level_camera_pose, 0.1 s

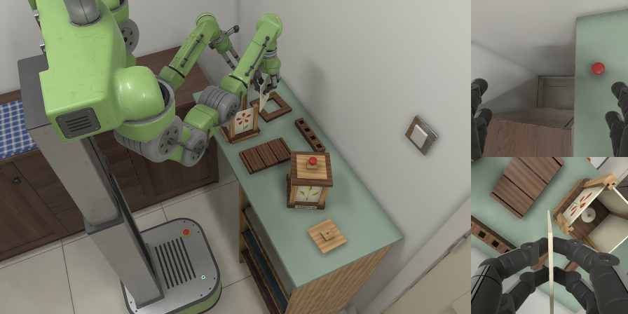R 101 943 1024, 0 100 -1, -91 1 42, 0, tips 18 -5 145, 18 7 146, -18 6 145, -18 -5 145. L -29 1026 1343, 32 82 47, 42 32 -85, 126, tips 18 74 147, 18 -74 147, -18 -74 147, -18 74 147. Base. Camera 1188, -1 80 60, 100 1 0
R525736506500600499409501542000t500500500i500500500m500500500r500500500 L493756586532582547542532415126t500500500i500500500m500500500r500500500 B500500500

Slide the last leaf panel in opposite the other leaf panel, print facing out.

R522734510500600500401500511000t500535473i500453457m500453457r500546458 L493757586532582547542532415126
